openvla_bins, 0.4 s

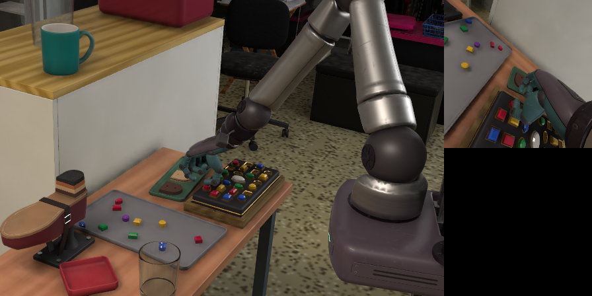R -52 87 1617, -7 91 41, -90 -24 37, 10, tips 18 29 106, 18 65 108, 6 43 74, -10 41 65, -22 39 59. Camera 1584, 8 -91 -41

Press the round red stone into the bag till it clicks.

132 138 130 128 128 128 26 128 128 128 128 128 128 128 128 128 128 127 128 128 128 128
